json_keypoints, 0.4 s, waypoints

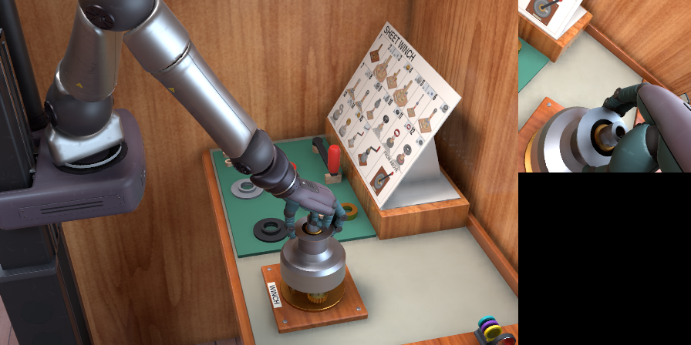R 455 -151 171, 0 1 -100, 100 0 0, 60, tips 15 9 124, 24 85 125, 6 81 125, -10 43 56, -22 42 51. Base. Camera 206 -1041 954, 14 81 -57, 98 -19 -3
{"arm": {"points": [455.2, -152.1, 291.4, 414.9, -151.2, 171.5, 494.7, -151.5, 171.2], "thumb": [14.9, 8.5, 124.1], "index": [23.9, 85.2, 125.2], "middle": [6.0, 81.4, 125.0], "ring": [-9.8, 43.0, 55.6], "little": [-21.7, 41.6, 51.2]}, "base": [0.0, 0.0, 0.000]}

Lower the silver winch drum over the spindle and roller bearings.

{"arm": {"points": [455.2, -152.0, 256.3, 422.6, -151.4, 136.4, 487.7, -151.0, 136.3], "thumb": [16.2, 29.9, 122.4], "index": [22.6, 73.6, 124.3], "middle": [6.0, 71.2, 122.9], "ring": [-9.9, 43.2, 55.2], "little": [-21.4, 41.6, 51.3]}, "base": [0.0, -0.5, 0.000]}
